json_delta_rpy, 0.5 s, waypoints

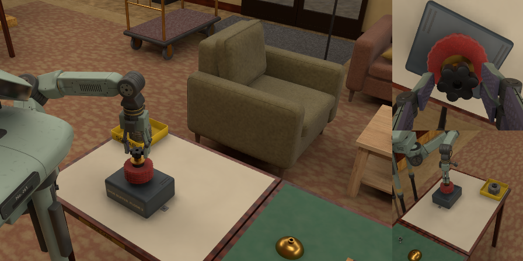R 532 -181 211, 0 0 -100, 10 -100 0, 57. Base. Camera -506 -698 1047, 80 24 -55, 29 -96 1

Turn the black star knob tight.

{"arm": {"position": {"x": 0.1, "y": 0.0, "z": -0.1}, "rotation": {"roll": 0.0, "pitch": 0.0, "yaw": 40.0}}, "base": {"forward": -0.2, "left": 0.0, "turn_left": 0.0}}
